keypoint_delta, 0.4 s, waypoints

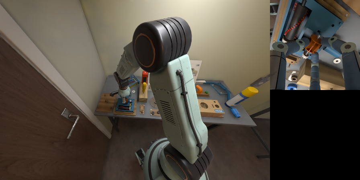R -79 612 398, 0 100 0, 6 0 100, 29, tips 0 -21 146, 19 11 146, -21 12 147. Base. Camera 690, 0 78 63, 100 0 0

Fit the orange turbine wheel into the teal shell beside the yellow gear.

R499514500504499515502499485t500507497i488494495m513495494 B500500500
